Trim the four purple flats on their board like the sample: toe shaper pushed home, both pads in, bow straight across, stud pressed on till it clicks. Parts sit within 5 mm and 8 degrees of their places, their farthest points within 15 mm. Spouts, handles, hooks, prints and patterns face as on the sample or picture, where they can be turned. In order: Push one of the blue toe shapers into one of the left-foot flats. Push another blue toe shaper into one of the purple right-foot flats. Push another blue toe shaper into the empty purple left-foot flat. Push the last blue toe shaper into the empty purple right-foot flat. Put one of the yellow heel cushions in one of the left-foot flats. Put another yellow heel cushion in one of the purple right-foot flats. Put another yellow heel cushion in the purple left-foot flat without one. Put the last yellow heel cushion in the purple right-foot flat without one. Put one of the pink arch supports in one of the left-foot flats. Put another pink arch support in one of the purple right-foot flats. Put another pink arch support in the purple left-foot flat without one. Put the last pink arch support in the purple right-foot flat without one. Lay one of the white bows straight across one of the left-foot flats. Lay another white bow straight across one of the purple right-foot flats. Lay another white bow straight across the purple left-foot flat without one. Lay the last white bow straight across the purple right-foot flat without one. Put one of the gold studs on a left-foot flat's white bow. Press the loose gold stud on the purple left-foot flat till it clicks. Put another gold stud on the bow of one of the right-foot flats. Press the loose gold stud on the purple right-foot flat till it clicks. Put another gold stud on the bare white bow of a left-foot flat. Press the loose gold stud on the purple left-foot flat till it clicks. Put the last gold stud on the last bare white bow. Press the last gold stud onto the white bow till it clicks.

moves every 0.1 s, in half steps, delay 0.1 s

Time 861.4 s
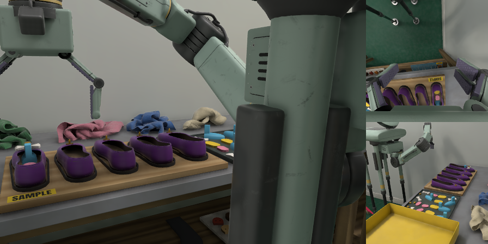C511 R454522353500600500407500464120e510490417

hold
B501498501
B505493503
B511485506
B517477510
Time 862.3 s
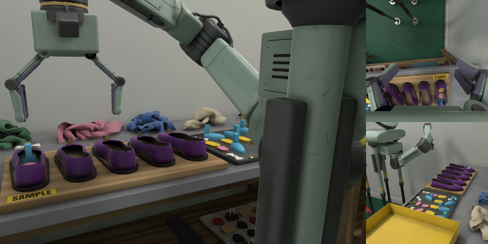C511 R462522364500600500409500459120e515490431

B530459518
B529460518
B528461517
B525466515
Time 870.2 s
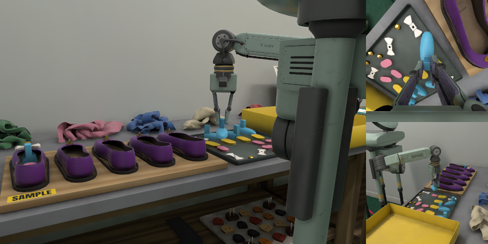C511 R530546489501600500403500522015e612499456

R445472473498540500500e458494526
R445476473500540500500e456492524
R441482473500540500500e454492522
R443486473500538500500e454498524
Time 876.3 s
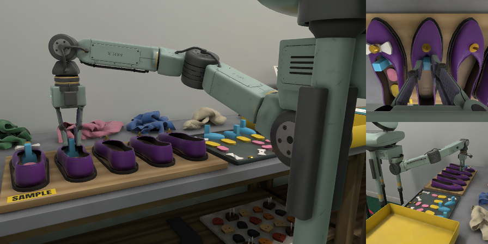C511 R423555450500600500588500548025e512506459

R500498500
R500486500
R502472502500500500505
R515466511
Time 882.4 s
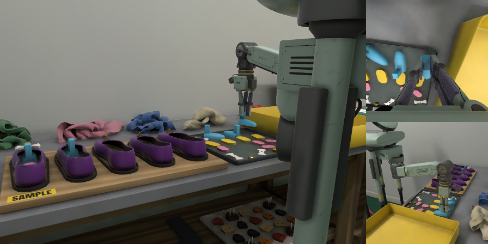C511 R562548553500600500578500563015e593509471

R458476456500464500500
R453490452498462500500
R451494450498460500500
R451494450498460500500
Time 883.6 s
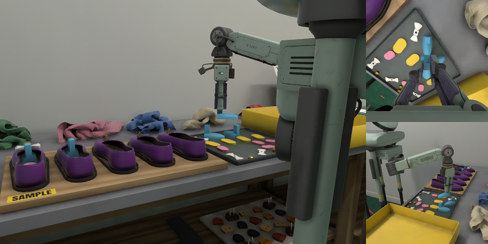C511 R533541523501600500506500600015e598504467

R449494451500460502500
R449494451500460500500
R451496450500460500500
R453496450498460500500
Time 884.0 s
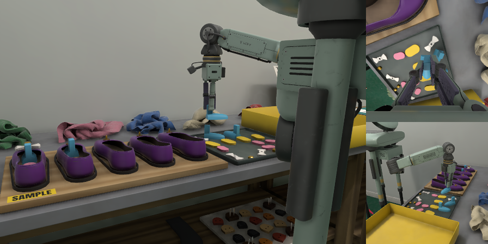C511 R522540513500600501477499597015e596504467

R451496450498460500500
R451496450498462500500
R451496450500460500500
R451496450500460500500
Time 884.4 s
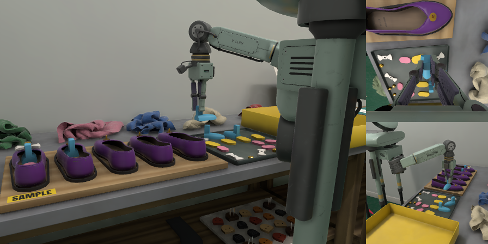C511 R512539502500600500451500587015e591504469

R449498451500460500500
R451498452498462500500
R451498450498460500500
R451498448500460500500
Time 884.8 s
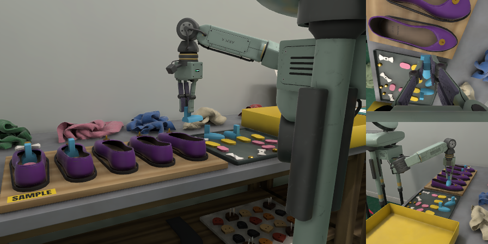C511 R502538492500600500428500569015e584504472

R451500450500460500500
R451500450498460502500
R451500450498460502500
R451500450500462500500
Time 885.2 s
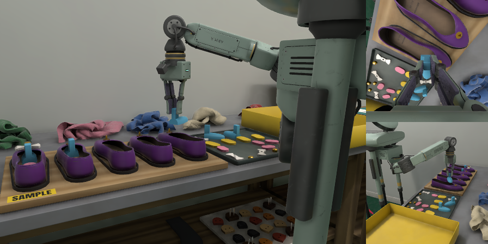C511 R492538482500600500411500546015e576505474

R451500450500460500500
R451500450500460500500
R451500450500460500500
R451500450500462500500
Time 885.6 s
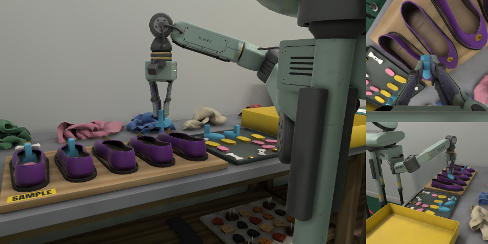C511 R482538471500600500402500519015e566505475

R451500450498460500500
R449498451498460502500
R451498450500460502500
R451500450500462500500
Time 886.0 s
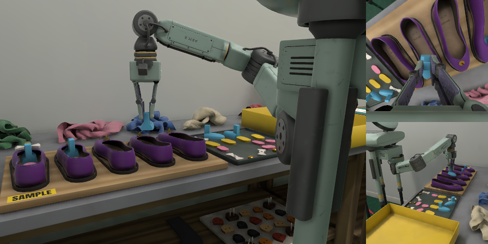C511 R471538461500600500400500490015e555506475

R451500450500460500500
R451502452500460500500e449488487
R454508460500464502500e460478484
R459516470500470502500e465488487
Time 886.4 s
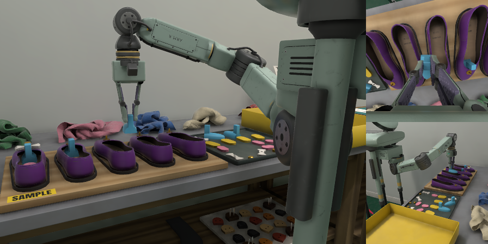C511 R461538451500600500407500463015e544504472

R469526487500480500500e474506496
R480530502
R493520507
R498506504500500502500
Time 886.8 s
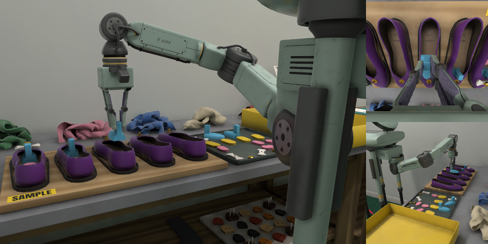C511 R456543449501600500412501452015e540505472

R500500500
hold
hold
hold
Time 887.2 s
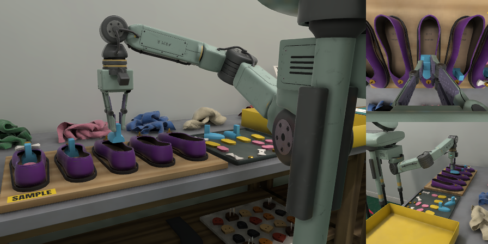C511 R455544449500600500412500452015e540505472

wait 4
R496512500
R494526501
R494540501
R496544502
R493540511
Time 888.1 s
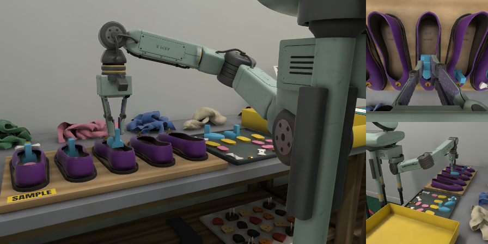C511 R454549449500600500412500452015e539509473

R488530521
R481516532
R477506536
R476500538
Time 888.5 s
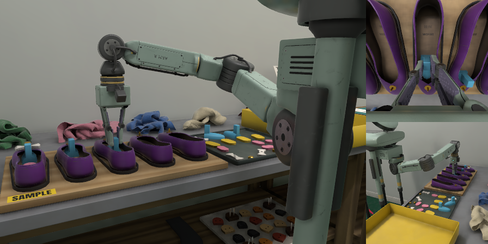C511 R452555454500600500412500452015e538511473

R476500538
R477500534
R483500528
R489500515
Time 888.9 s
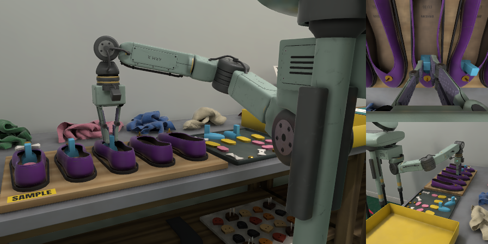C511 R447555461500600500412500452015e534512472

hold
hold
hold
R500498500500500500510
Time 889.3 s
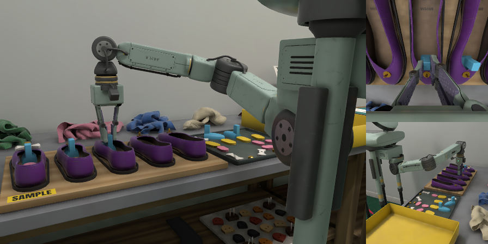C511 R446555463500600500412500452015e534512472

hold
R500500500
hold
R502492500
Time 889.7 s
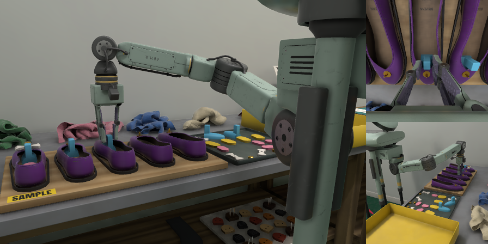C511 R446555463500600500412500452025e534512472

R502478500
R507464505500502500509
R517462512500506500500
R538470524500516500500
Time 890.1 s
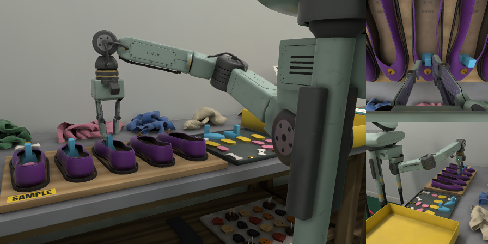C511 R448549464500600500412500453029e535509472

R564484538500526500500
R581496551500534500500
R592500558500538498500
R594500557498538498500
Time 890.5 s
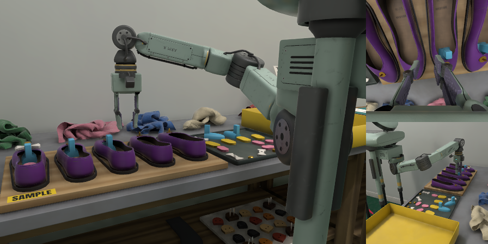C511 R463547473500600500403500474034e551508475

R596498559500538500500
R594500557500538500500
R594500557500538498500
R592500558498538498500
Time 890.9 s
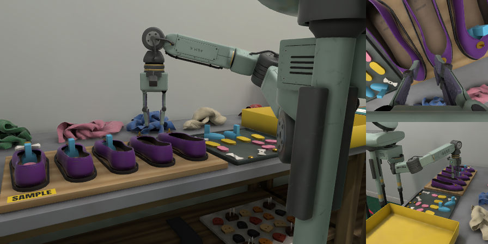C511 R482547485500600500400500501034e570508475

R594500559500538500500
R592500558500538500500
R594500557500538498500
R594498557500538498500
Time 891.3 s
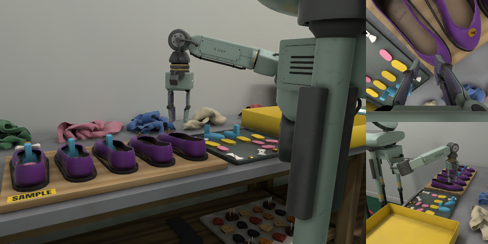C511 R502547497500600500404500528034e586508473

R596500559500538498500
R596500559500538500500
R592500558500538500500
R594498559500540500500
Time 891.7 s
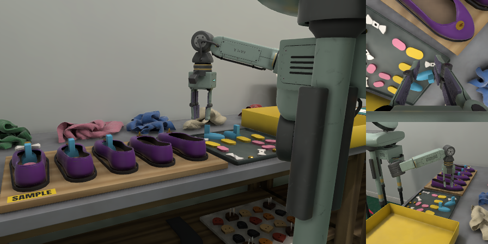C511 R521547509499600500415500553034e599509468

R594498559500538498500
R594500559502538498500
R594500557502538498500
R583506552500534500500
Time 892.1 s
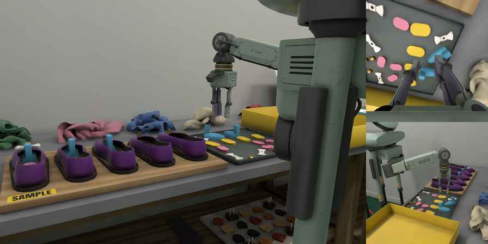C511 R541546521500600500433500574034e607509464

R566516544500526500500
R545526534502516500500
R526530522502508498500
R509524513
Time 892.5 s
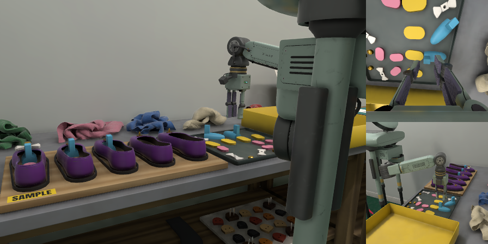C511 R551551529500600500444500583034e610512463

hold
R500502500
hold
R500500500
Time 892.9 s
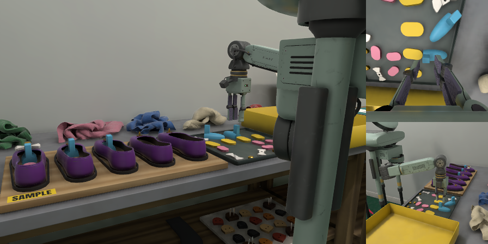C511 R552552529500600500444500583034e610512463

hold
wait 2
R500512498
R500524498500502500500
R500530500
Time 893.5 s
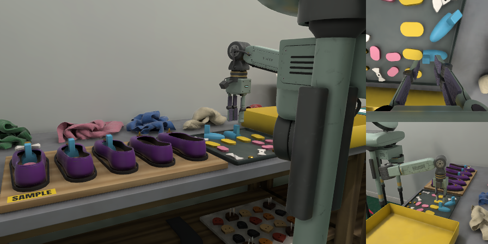C511 R552555529500600500444500583034e610513463

R500528500
R500522500
R502514500500500500480
R500508500
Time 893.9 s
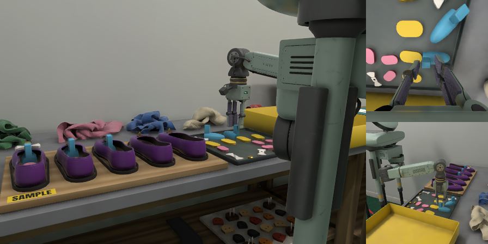C511 R552559529500600500445500583034e611516463

R500504500
hold
hold
hold
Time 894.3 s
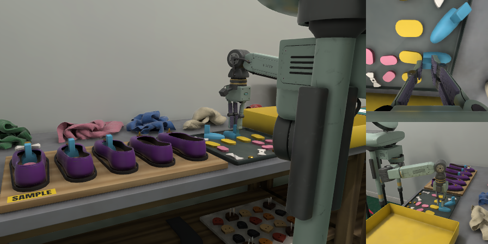C511 R552560529500600500444500583020e611516463

hold
R500500500500500500493
R500500500500500500504
hold
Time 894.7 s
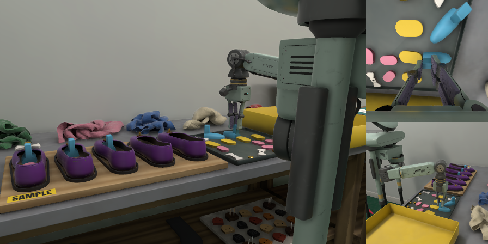C511 R552560529500600500444500583019e611516463

hold
R500484500
R500466500
R498440496
R493424493
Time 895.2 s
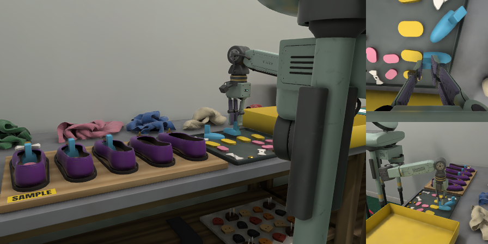C511 R552553529500600500444500583019e610513463

R478430480
R461446466500502500500
R441468445
R428482435500502500500
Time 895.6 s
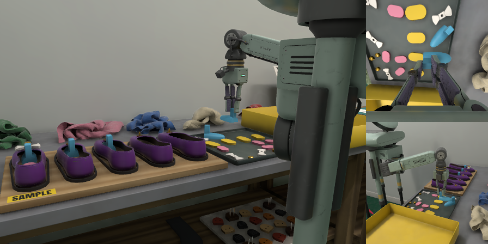C511 R544542522500600501445500584019e607506463

R419488427
R417488426498502502500
R419488425498504502500
R418488423
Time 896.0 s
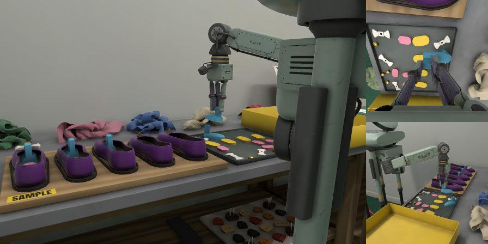C511 R527539507500600501447500585019e603503464

R419490425498502500500
R417490426498502500500
R419494427500502500500
R419496425500502500500
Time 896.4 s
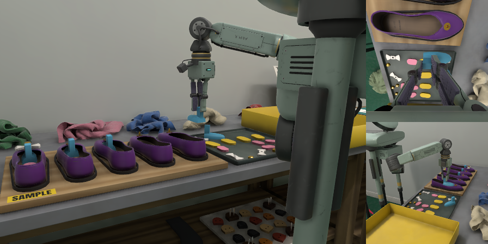C511 R511537492501600500448500586019e594498466

R419496425
R417498426498504502500
R419498425e435492514
R419498425e427504519
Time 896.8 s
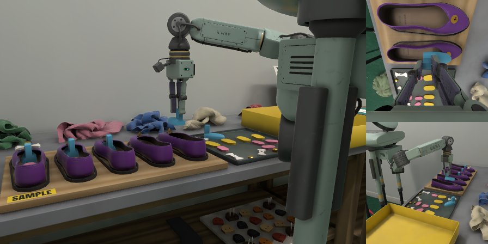C511 R494537476500600500450500587019e581495468

R421498427500502500500e425500513
R423500431
R441508445
R461518466500502502500e461516510
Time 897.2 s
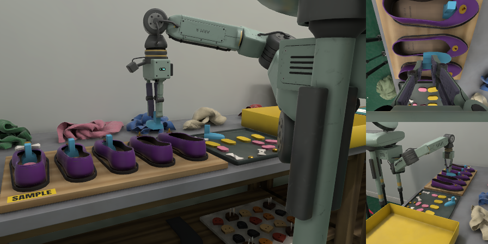C511 R479537462501600500451500587019e566494470

R483528488e482540520
R498530502e496540518
R503520506
hold
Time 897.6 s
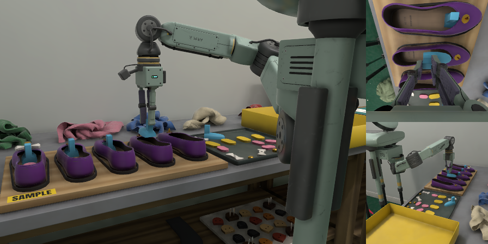C511 R477542461500600500452500588019e564500473

hold
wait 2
R500512500
R502526500
R502540500
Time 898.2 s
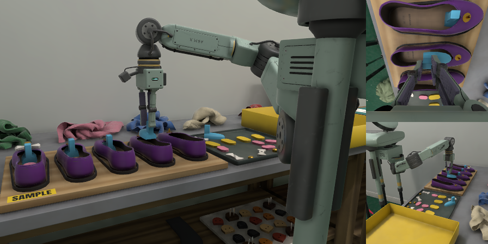C511 R477545461500600500452500588019e565501473

R500544502
R493540513
R488530523
R483516534
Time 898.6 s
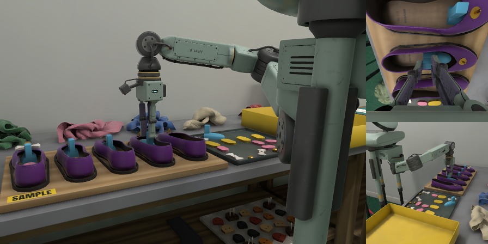C511 R476553464500600500452500588019e564505475

R481504538
R482500542
R482500540
R481500536
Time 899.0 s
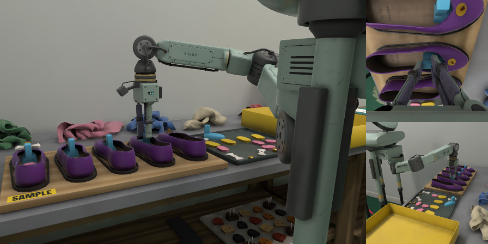C511 R472554472500600500452500588019e561506475

R485500530
R492500517
hold
hold
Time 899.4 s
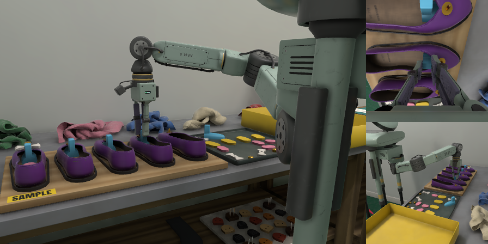C511 R470554476500600500452500588019e559507475

hold
R500500500500500500510
hold
hold
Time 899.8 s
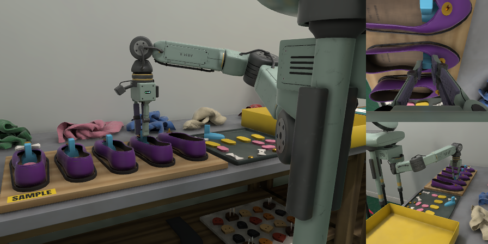C511 R470554476500600500452500588027e559507475

hold
R500490500
R500476502
R509466509500502500500
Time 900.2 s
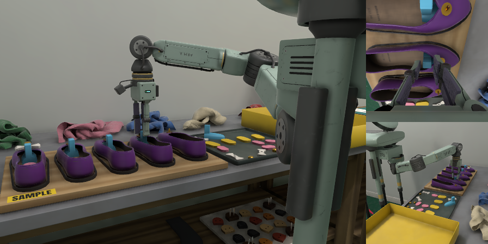C511 R470552476500600500452500588030e559506475

R522470522500508500500
R542480542500516500500
R560490565500522500500
R576496579500528500500
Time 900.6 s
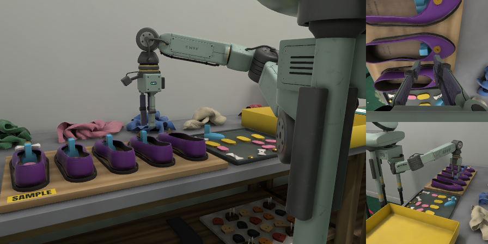C511 R478547484500600500461500592030e566504474

R580500583500530500500
R582500585500530500500
R583500587500530500500
R583500587500530500500
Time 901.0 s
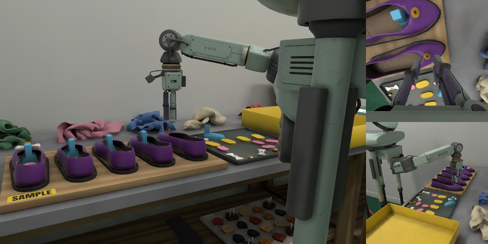C511 R494547501499600500481500598030e578505473

R582500585500530498500
R580500585500530498500
R581500587502530500500
R573506575502526500500
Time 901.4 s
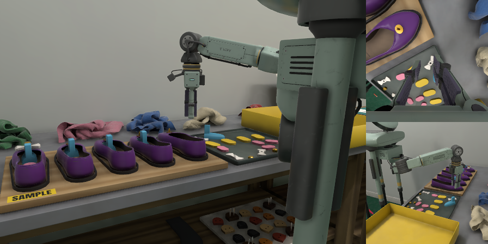C511 R511547519500600499502501600030e586506472

R568514562502522500500
R550522537500514500500
R534528517
R518526504502502498500
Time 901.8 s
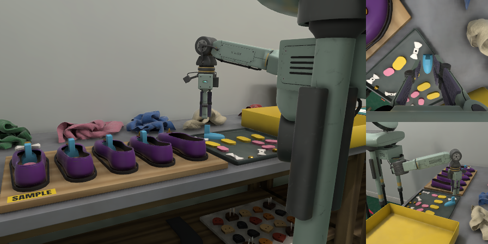C511 R522551528499600499514501599030e590508471

hold
hold
hold
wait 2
R500512500
